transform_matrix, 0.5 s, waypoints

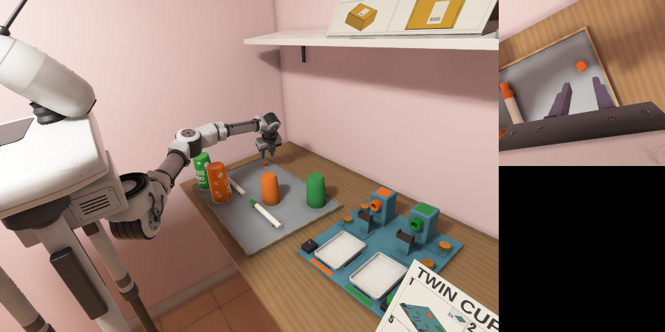R 867 372 891, 8 46 -89, 98 -19 0, 38. Base. Camera 271 -697 1508, 37 80 -48, 86 -48 -15
matrix: 0.167 0.982 0.083 0.867 0.870 -0.187 0.457 0.372 0.464 -0.004 -0.886 0.891; gripper: 0.038
base: 0.000 0.000 0.000

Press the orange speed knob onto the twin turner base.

matrix: 0.181 0.979 0.088 0.875 0.863 -0.202 0.464 0.406 0.472 -0.008 -0.881 0.876
